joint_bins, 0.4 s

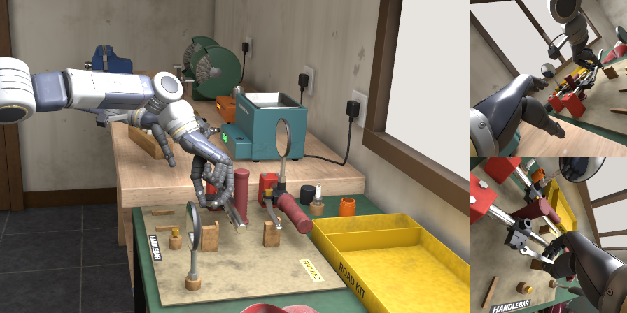R joints -55 56 68 48 -93 -71 45, 562 -74 95, -23 -34 -91, 85 -52 -2, 6, tips 15 36 124, 24 57 126, 6 58 125, -10 42 56, -22 42 51. L joints 44 42 -62 45 -50 59 74, 612 164 125, 39 -59 -71, -39 59 -71, 96, tips 15 12 123, 21 -106 124, 4 -106 125, -13 -107 122, -28 -104 102. Torso joints 718. Base. Camera 110 -1009 544, 45 83 -32, 89 -46 4

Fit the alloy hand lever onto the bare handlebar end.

103 110 146 179 168 163 118 0 128 128 128 128 128 128 128 128 128 128 128 128 128 128 128 128 128 128 128 128 128 128 255 128 128 128 128 128 128 128 128 128 128 128 128 128 128 128 128 128 128 128
